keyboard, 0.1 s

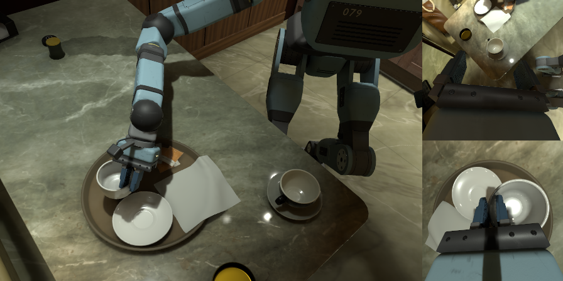R -141 747 462, -21 75 -63, -96 -3 28, 16. L 509 500 529, -86 51 -6, 15 37 92, 94. Camera 844, 6 77 63, 100 -8 0

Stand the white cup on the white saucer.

R> d16 s15 q2 x16
